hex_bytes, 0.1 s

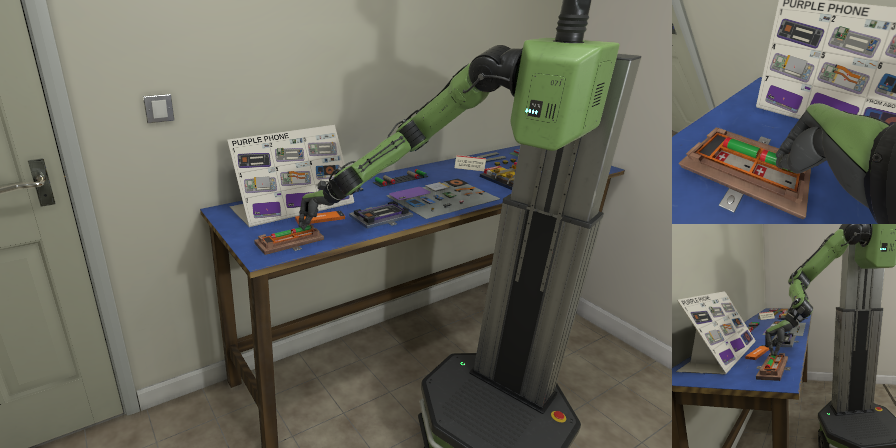R -102 676 1392, -39 90 -20, -52 -3 86, 0, tips 13 40 125, 17 49 125, 7 44 69, -10 41 61. Base. Camera 722, 0 44 90, 100 -1 0

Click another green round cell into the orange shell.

8218027BB7F280A7F6FEF800800800800800800800800800800800800801800803
